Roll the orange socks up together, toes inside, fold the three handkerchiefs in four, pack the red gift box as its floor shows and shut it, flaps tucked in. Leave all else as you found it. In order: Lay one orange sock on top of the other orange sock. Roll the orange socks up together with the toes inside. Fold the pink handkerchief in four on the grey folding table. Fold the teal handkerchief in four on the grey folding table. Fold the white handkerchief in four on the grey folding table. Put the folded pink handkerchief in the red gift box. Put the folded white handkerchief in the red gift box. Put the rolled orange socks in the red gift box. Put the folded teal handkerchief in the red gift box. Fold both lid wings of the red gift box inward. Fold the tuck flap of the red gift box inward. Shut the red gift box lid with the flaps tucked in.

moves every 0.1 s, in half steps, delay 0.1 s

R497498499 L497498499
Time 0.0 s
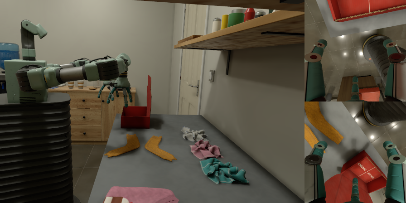C512 R457563551500600500459500591142t500418647i571541647m429541647e448512481 L425571629500600500541500409142t500582647i571459647m429459647e364516665

B501496495
B503485484
B505470468
B507457454
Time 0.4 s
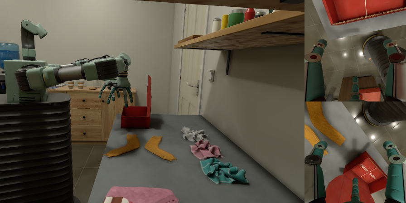C512 R458563545500600499462501592142t500418647i571541647m429541647e449512477 L429571625501600499538499407142t500582647i571459647m429459647e367517662

B509447443
B509441437
B509440435
B508445439
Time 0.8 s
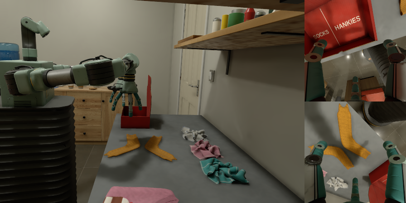C512 R472564501499600500479500598142t500418647i571541647m429541647e449512440 L456571584500600500522500402142t500582647i571459647m429459647e399516636

B507453448
B506464460
L495498509 B504477475
hold
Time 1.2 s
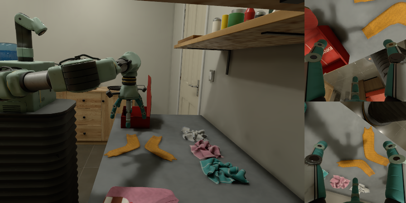C512 R475563467500600501491499600142t500418647i571541647m429541647e444512405 L470570552500600501509501400142t500582647i571459647m429459647e423516607

hold
hold
hold
hold
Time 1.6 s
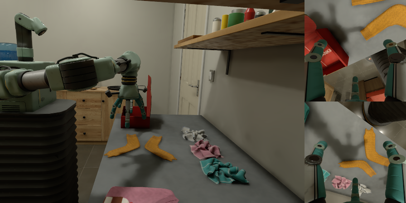C512 R474563465500600500493500600142t500418647i571541647m429541647e443512402 L471571550500600500507500400142t500582647i571459647m429459647e426517604

hold
hold
hold
hold
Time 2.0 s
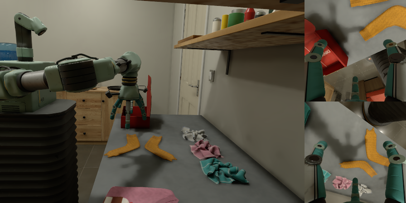C512 R475563463500600500493500600142t500418647i571541647m429541647e443512401 L471571548500600500507500400142t500582647i571459647m429459647e426516603

hold
hold
hold
R499500498t500502500i499499500m501499500 L496496500500494500500
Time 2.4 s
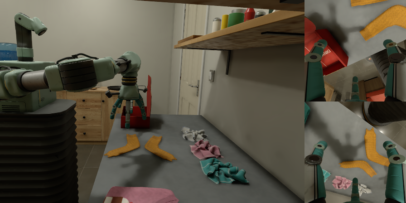C512 R475563464500600500493500600142t500418647i571541647m429541647e443512401 L471571549500600500507500400142t500582647i571459647m429459647e426516603

R502500499500498500500t500510500i492495500m508495500 L492494502500488500500
R506504499500496500500t500512500i490494500m510494500 L487494506500478500500
R511506499500494500500t500510500i491495500m509495500 L482492509500470500500
R513508499500492500500t500507499i491495499m509495499 L478490510500462500500
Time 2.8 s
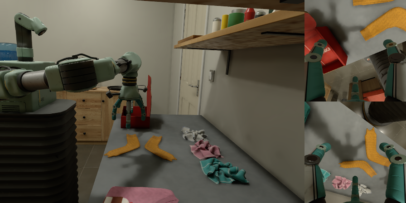C512 R475564464500600500492500600126t500429647i562536647m438536647e443512401 L470570549500600500514500401142t500582647i571459647m429459647e426516604

R515510499500490500500t500506500i491495500m509495500 L476488511500456500500
R517510499500490500500t500505500i491495500m509495500 L476488511500454500500
R517510499500490500500t500506500i490494500m510494500 L475488512500452500500
R517510499500490500500t500507500i490494500m510494500 L475488512500452500500
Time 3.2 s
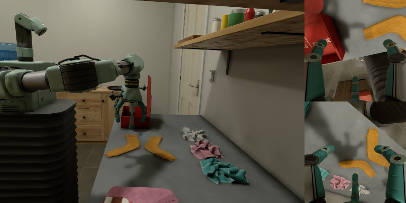C512 R478565464500600500487500599106t500436647i552530647m448530647e444513402 L467569551500600500536500407142t500582647i571459647m429459647e424517606

R517510499499490498500t500508500i490494500m510494500 L475488512500452500500
R517512499499490498500t500508500i490494500m510494500 L475488512500452500500
R517510499501490497500t500508500i490494500m510494500 L475490512500452500500
R517510499502492499500t500508500i489494500m511494500 L475488512500452500500
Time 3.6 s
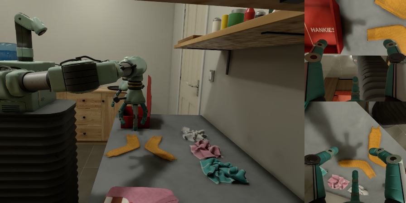C512 R481568464500600500482500598080t500446647i539522647m461522647e444513403 L464567553500600500559500419142t500582647i571459647m429459647e422518609

R517510499500492500500t500508500i489494500m511494500 L475488512500452500500
R517512499500490500500t500512500i495497500m505497500 L474488510500452500500
R517512499500490500500t500512500i495497500m505497500 L475488512500452500500
R517512499500490500500t500512500 L475488512500452500500
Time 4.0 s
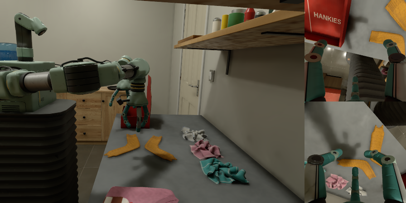C512 R484570463500600500477500597057t500458647i529517647m471517647e445514405 L460566555500600500578499437142t500582647i571459647m429459647e419519611

R516510497500490500500t500502499i494497498m506497498 L475488512500452500500
R516510497500490500500t500508497i487493495m513493495 L475488512501452502500
R517510499500490500500t500502499i498499499m502499499 L475488512501450502500
R517510499500490500500t500508499i494497498m506497498 L475488512500452500500
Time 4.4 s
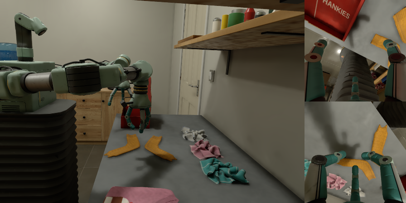C512 R487572463500600500472500596037t500468645i520512644m480512644e446515406 L456564557500600500591500459142t500582647i571459647m429459647e417519614

R517510499501490497500t500500502i507504503m493504503 L474488510500452500500
R517510499501490497500 L474488510500452500500
R517512499499492498500 L474488510500452500500e493516508
R517512499500492500500 L476488511500452500500e491512509
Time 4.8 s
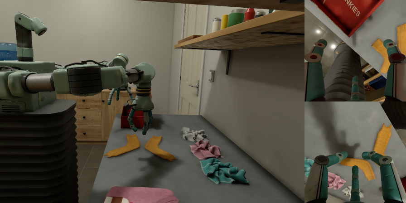C512 R490574463500600500467500594043t500469647i525515646m475515646e446516407 L453563559500600500599500484142t500582647i571459647m429459647e415520616

R519512498500492500500 L476488511500452500500e491512509
R516512497500490500500 L475490512501452502500
R516510497500490500500 L475488512500452500500
R516510497500490500500 L475488512502452499500
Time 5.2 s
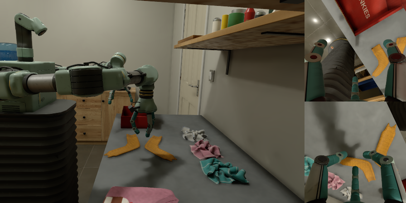C512 R493576463500600500463500593045t500469647i526515647m474515647e447517409 L450562561500600500600500507142t500582647i571459647m429459647e413522618

R517510499500490500500 L474488510502452499500
R517510499500490500500 L474488510500452500500
R517510499502490499500 L475488512500452500500
R517510499502490499500 L475488512500452500500
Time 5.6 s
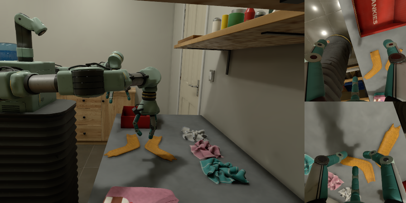C512 R496578463500600500457500590045t500469647i526515647m474515647e448518411 L446560563501600500594500535142t500582647i571459647m429459647e411522619

R516510497499490498500 L475488512501450502500
R516510497499490498500 L474488510500450500500
R518512496499490498500 L474488510500452500500
R518512496500490500500 L476488511500452500500
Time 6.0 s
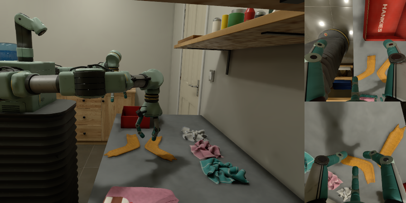C512 R499580463500600500452500588045t500469647i526515647m474515647e449519413 L442559565500600500581500559142t500582647i571459647m429459647e408523621

R519512498500490500500 L476488511500452500500e486496509
R517510499500492500500 L476488511500452500500e485492509
R517510499500492500500 L474488510500452500500e485494509
R516510497502490499500 L474488510500452500500
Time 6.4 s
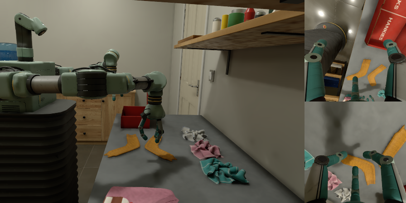C512 R502582463500600500448500585045t500469647i526515647m474515647e449520415 L439557567500600500563500578142t500582647i571459647m429459647e406523623

R516510497502490499500 L474488510500452500500
R514510498500490500500 L476488511500454500500e483494510
R514508498500492500500 L478490510500458500500
R511508499499494498500 L481490507500466500500
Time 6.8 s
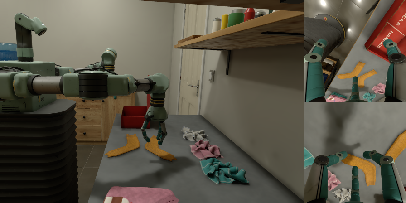C512 R505584462500600500444500583045t500469647i526515647m474515647e450521417 L436556569500600500544500590142t500582647i571459647m429459647e403523625

R508504498499496498500 L485492505500474500500
R504502498 L490494502500484500500
R501500497500498500500
hold
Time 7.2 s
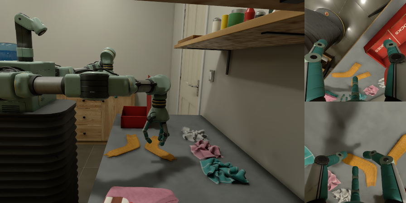C512 R507585462500600500442500581045t500469647i526515647m474515647e450522419 L433555570501600500529500596142t500582647i571459647m429459647e401522626

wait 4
L496496497
R495496498 L496494495
hold
hold
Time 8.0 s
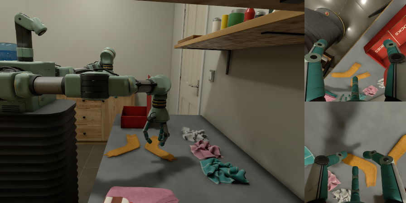C512 R507585462500600500441500581045t500469647i526515647m474515647e451522419 L433555570500600500528500596142t500582647i571459647m429459647e401522626

R496496497
hold
hold
B503503500
B513509499
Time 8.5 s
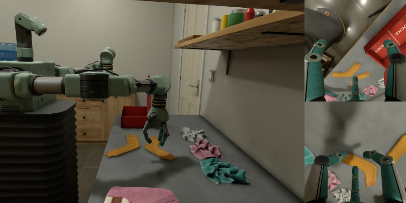C512 R507585462500600500441500581045t500469647i526515647m474515647e450522419 L433555570500600500528500596142t500582647i571459647m429459647e401522626

B524517499
B530522499
B527520499
B516511499
